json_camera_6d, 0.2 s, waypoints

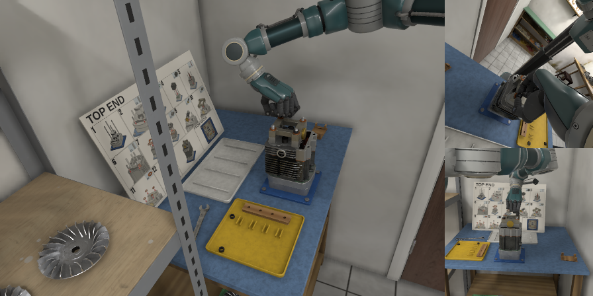R 164 -82 872, 16 83 54, 87 14 -47, 3, tips 17 33 107, 18 59 108, 6 43 74, -10 40 66, -21 39 59. Base. Camera 1443, -10 -82 -57
{"arm": {"position": [0.164, -0.082, 0.872], "rotation": [0.464, -0.547, 0.697, 0.871, 0.138, -0.472], "gripper": 0.003, "thumb": [0.017, 0.033, 0.107], "index": [0.018, 0.059, 0.108], "middle": [0.006, 0.043, 0.074], "ring": [-0.010, 0.040, 0.066], "little": [-0.021, 0.039, 0.059]}, "base": [0.000, 0.000, 0.000]}

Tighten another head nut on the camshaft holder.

{"arm": {"position": [0.165, -0.082, 0.872], "rotation": [0.547, -0.527, 0.650, 0.822, 0.191, -0.537], "gripper": 0.004, "thumb": [0.018, 0.031, 0.107], "index": [0.019, 0.055, 0.108], "middle": [0.006, 0.043, 0.074], "ring": [-0.010, 0.040, 0.066], "little": [-0.021, 0.039, 0.059]}, "base": [0.000, 0.000, 0.000]}
